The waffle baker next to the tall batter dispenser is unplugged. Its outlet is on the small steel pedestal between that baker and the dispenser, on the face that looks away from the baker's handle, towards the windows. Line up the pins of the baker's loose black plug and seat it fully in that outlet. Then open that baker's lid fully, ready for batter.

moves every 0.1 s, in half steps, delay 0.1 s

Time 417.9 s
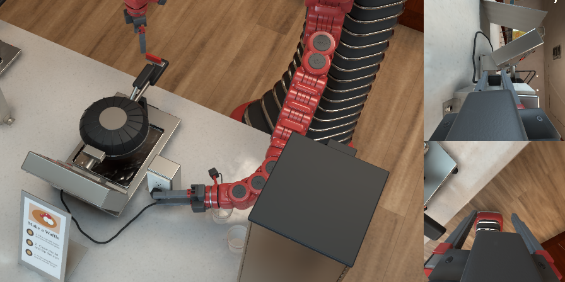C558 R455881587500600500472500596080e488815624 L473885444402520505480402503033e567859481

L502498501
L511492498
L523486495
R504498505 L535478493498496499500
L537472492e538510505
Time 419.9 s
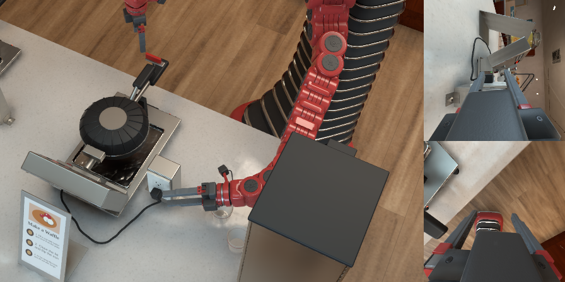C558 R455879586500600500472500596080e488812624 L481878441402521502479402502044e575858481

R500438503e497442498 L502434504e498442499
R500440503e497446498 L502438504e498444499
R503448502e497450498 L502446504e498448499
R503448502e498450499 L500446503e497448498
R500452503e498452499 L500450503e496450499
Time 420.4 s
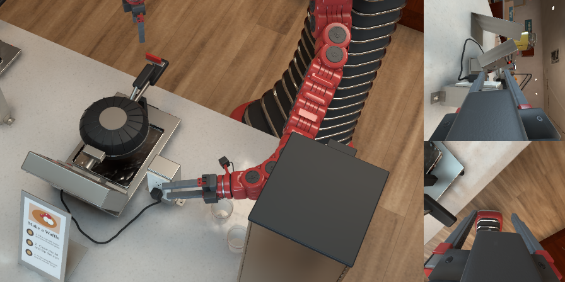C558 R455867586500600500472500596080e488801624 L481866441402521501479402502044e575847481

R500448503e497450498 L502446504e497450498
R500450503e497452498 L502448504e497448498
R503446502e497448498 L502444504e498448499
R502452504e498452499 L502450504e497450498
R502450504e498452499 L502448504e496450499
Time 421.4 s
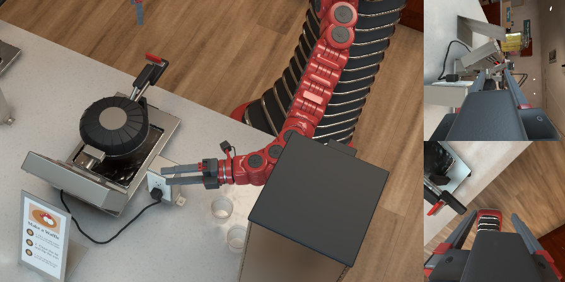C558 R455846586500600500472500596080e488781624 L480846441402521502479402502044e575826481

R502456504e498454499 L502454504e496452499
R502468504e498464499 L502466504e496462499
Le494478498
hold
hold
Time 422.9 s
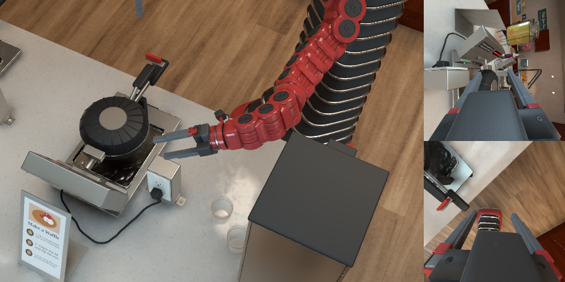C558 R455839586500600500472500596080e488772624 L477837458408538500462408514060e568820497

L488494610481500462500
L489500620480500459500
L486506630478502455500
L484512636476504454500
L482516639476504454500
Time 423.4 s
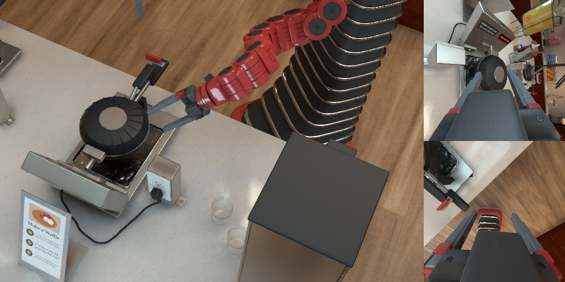C558 R455839586500600500472500596080e488772624 L475836480421561492439425526060e545815525

Re498500496 L479516640476504454500e414480645
R502498501 L480520638475504453500
Re499500494 L480516635474504454500e435474650
L483514635472504453500e450470651
L484512636474504454500
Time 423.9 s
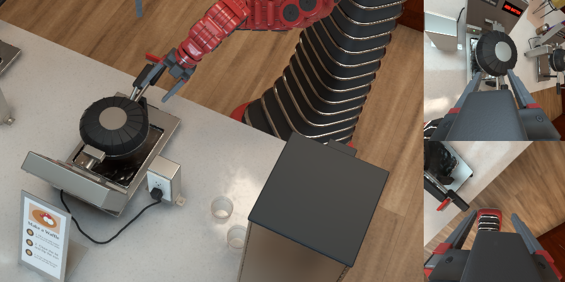C558 R455839586500600500472500596080e488772624 L471841506444581482420452536060e528811554

L486516634472504453500
L486528627472504456500e474500616
L488546621474504457500e483512596
L489556602478504465500
R504498501 L490560576484502474500
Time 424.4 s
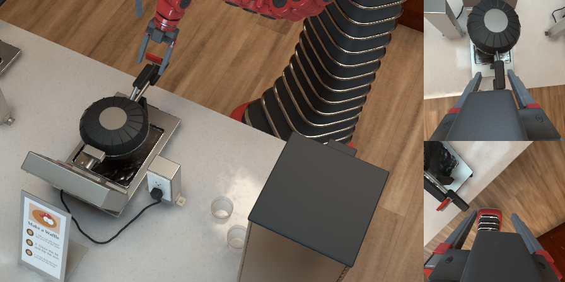C558 R455839587500600500472500596080e488773624 L467847533471590468411487544060e521809581

L492560543490502483497
L492558514495500489500
L492552494499500494496
L493546485
L495534487
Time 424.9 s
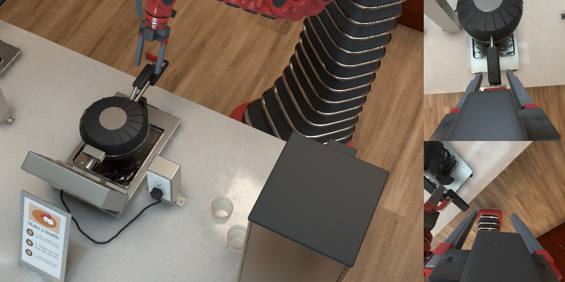C558 R455839587500600500472500596080e488773624 L465859539481591462411500545056e520815586

L499520492
hold
hold
L502496501499502502493
hold
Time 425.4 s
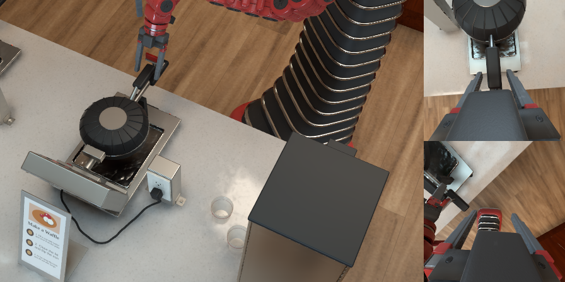C558 R455839587500600500472500596080e488773624 L464863538481591463411500545056e520817583

L502496501500500500493
L502496501500500500500
L501498498500500500493
L503498500
L503498500500500500493
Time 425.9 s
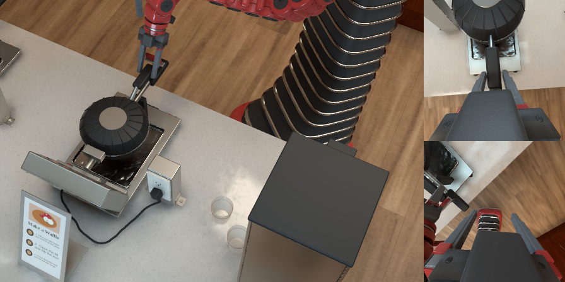C558 R455839587500600500472500596080e488773624 L464863538480591462411500546037e520817584

hold
L502496501500500500493
hold
hold
L502496501500500500504
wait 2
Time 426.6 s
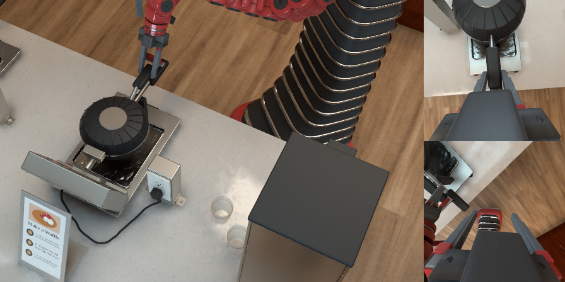C558 R455839587500600500472500596080e488773624 L464863538481591462411500546032e520817583

hold
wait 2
L500480497498500503500
L497460493493500507500
L495428487486500510500
L492404480478500514500
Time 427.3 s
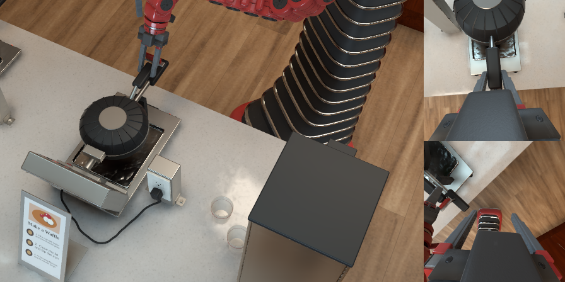C558 R455839587500600500472500596080e488773624 L464860537480590461411500546032e519816584

L486388471474500516500
L484378464471500516500
L479374453471500516500
L477374447470500518500
L473378441470500518500
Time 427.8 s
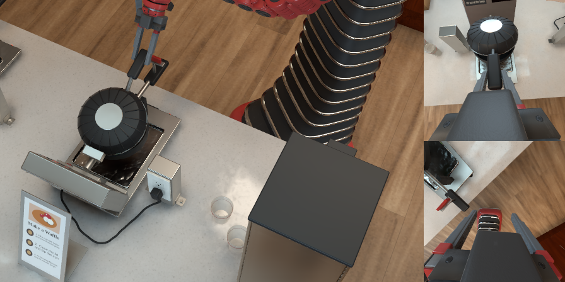C558 R455839587500600500472500596080e488773624 L461839531473581447411500546032e517809587

L470380435470500518500
L466384427470500518500e482466467
L464390423470500518500e480470459
L463396417470500518500e483474451
L461402413470500518500
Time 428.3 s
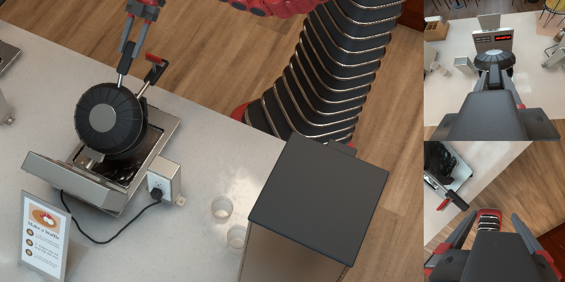C558 R455839587500600500472500596080e488772624 L454816517466567434411500545032e512801582

L457410408470500518500
L455416404470500518500
L455422402471502516500
L452428398471500516500
L449440395472502515500
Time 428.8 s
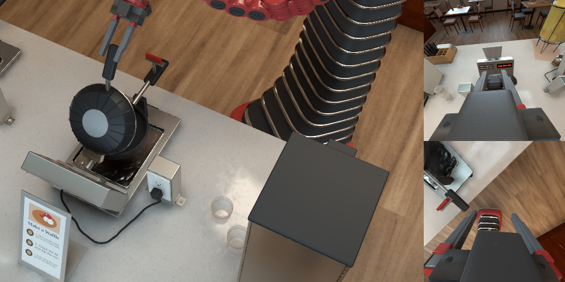C558 R455839587500600500472500596080e488773624 L444799499460549422411500546032e508796569

L449446393472502515500
L450454391474500516500
L448462390474500516500
L449470393475500514500
L451480399478500514500
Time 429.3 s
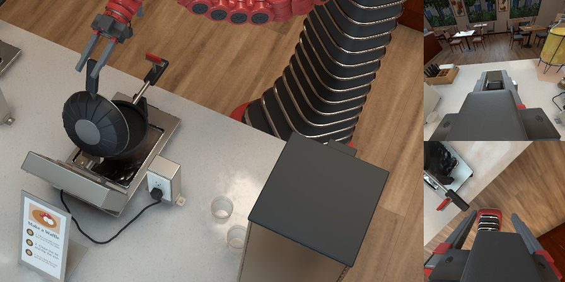C558 R455839587500600500472500596080e488773624 L433789477457530415411500546032e504793552

L461490416482500512500
L474496437486500510500
L487500464
L496504482
hold
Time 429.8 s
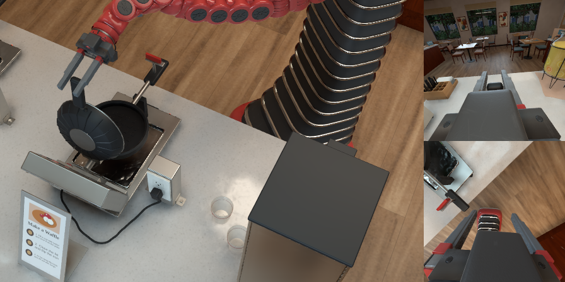C558 R455839587500600500472500596080e488773624 L426786463455518412411500546032e501789541

hold
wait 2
L504506498
L502506494
L500506490
L498506486
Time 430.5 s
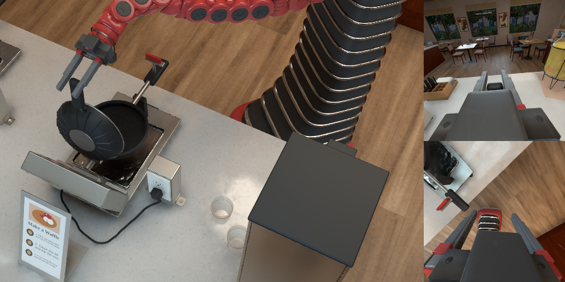C558 R455839587500600500472500596080e488773624 L425786462455517412411500546032e501788540

L498506486
L498506486
L499504487
L499504487
L499504484
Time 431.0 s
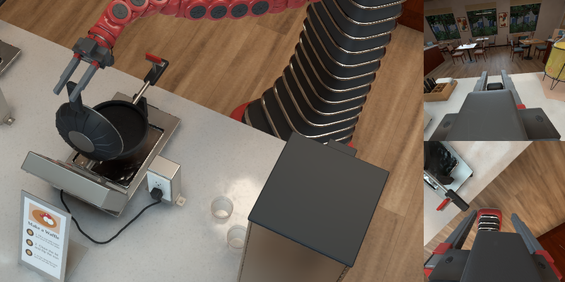C558 R455839587500600500472500596080e488773624 L424786460455517412411500546032e500785539

L497504480
L496502478
L506500495
R501500496
hold
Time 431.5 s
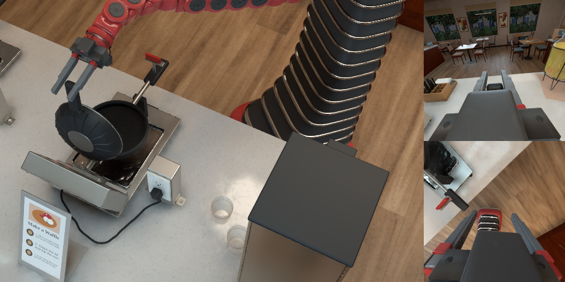C558 R455839587500600500472500596080e488772624 L423786460455517412411500546032e499780539

hold
R503496502
L506500495
L503496502500500500500
hold
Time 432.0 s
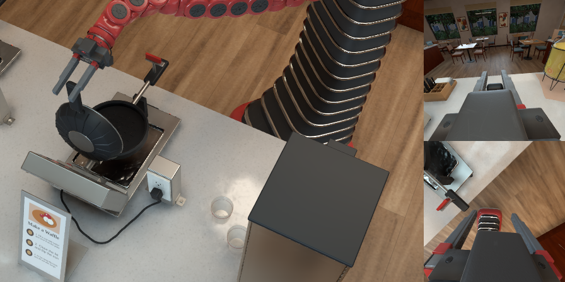C558 R455839587500600500472500596080e488773624 L423786459455518413411499546032e500784539

hold
hold
R503498502 L504498501500500500532
hold
hold
hold
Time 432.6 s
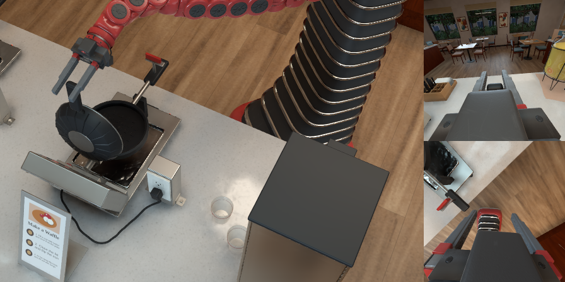C558 R455839587500600500472500596080e488773624 L423786459455518413411499546041e500784539

hold
L505496503
L508496506
L514494515
L524490529
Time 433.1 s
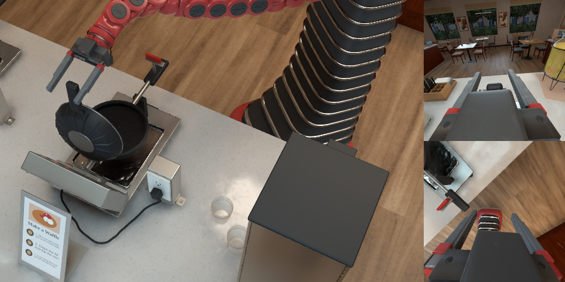C558 R455839586500600500472500596080e488773624 L423786460455518413411499546064e500784539

L535484552
L542478569
L546472577
L541476573
L533478558
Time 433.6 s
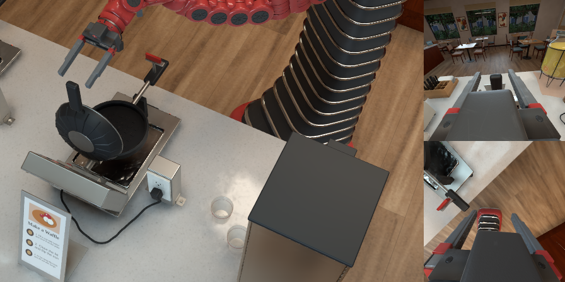C558 R455839586500600500472500596080e488773624 L430782471454518413411499546064e502793546

L524488539
L514492522
hold
hold
hold
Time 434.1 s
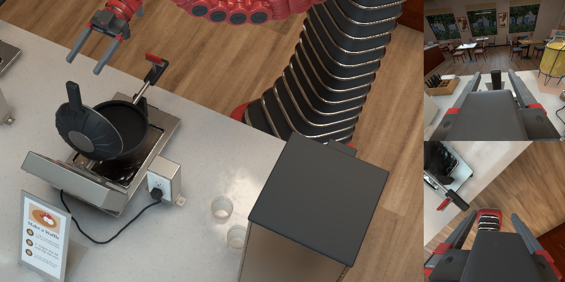C558 R455839586500600500472500596080e488773624 L433781477455518413411499546064e503796552

hold
hold
hold
L503496500
hold
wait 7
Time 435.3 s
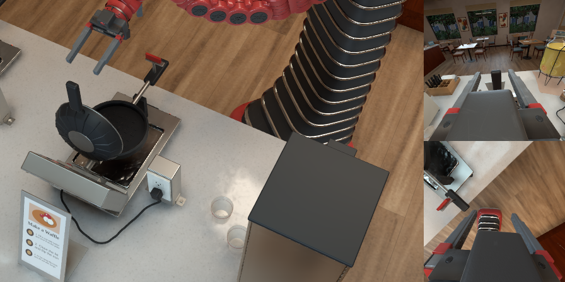C558 R455839586500600500472500596080e488773624 L433780477455518413411499546064e503796552

hold
hold
hold
hold
hold
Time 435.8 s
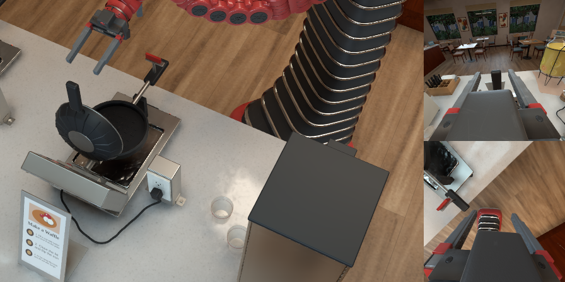C558 R455839586500600500472500596080e488773624 L433780477455518413411499546064e503796552

hold
hold
hold
hold
hold
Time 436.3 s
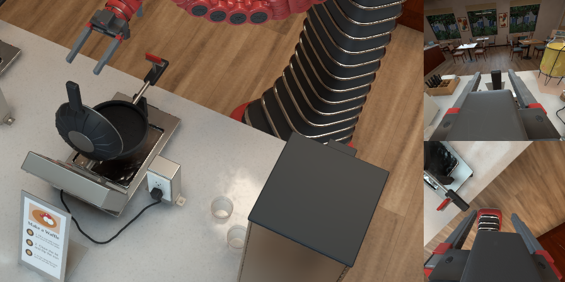C558 R455839586500600500472500596080e488773624 L433780477455518413411499546064e503796552

done
